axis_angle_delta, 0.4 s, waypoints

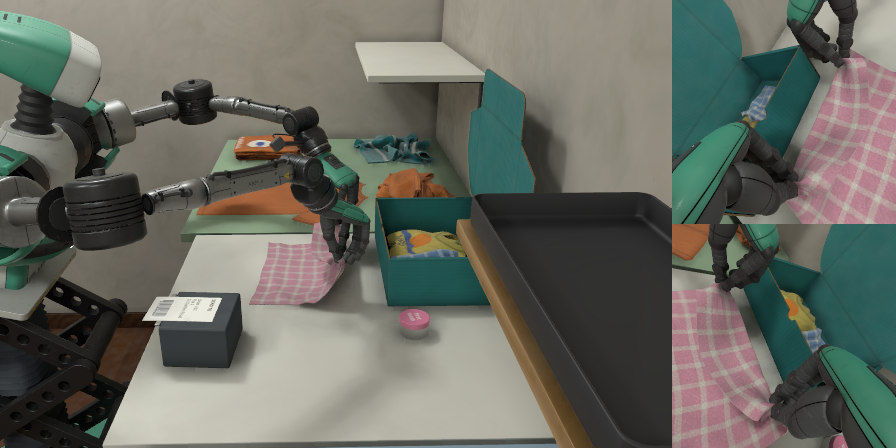R 656 -88 895, 0 0 -100, 79 62 0, 0, tips 15 40 124, 22 51 126, 5 50 125, -12 47 122, -28 49 109. L 656 104 892, 0 0 -100, -78 62 0, 0, tips 14 -38 125, 21 -49 125, 5 -50 127, -12 -47 121, -28 -49 109. Base. Camera 597 -1155 1418, 4 92 -40, 100 -5 0

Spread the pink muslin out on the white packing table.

right position: 0.3 0.0 -0.4; rotation: 0.11 -0.92 -0.38 0.3; thumb: 0.6 3.8 -2.2; index: -0.4 -2.4 -1.2; middle: 0.0 -1.2 -0.6; ring: 0.0 0.1 0.0; little: 0.0 0.1 0.0
left position: 0.3 0.0 -0.4; rotation: -0.09 -0.99 0.11 0.3; thumb: 0.6 -4.2 -2.3; index: -0.2 2.1 -1.1; middle: 0.0 1.5 -0.8; ring: 0.0 -0.1 0.0; little: 0.0 0.0 0.0
base: 0.0 0.0 0.0
